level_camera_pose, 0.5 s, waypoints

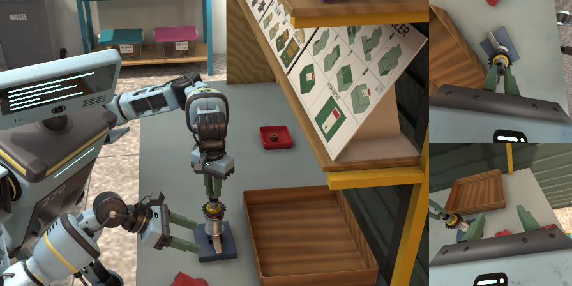R -64 833 920, 86 50 12, 13 1 -99, 70. L -16 869 1136, 1 100 -1, -81 1 58, 17. Base. Camera 1062, -1 53 85, 100 1 0
R484708480586550512513501401070 L496717534501600499419501558017 B500500500

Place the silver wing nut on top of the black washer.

L496719534501600499419501558009
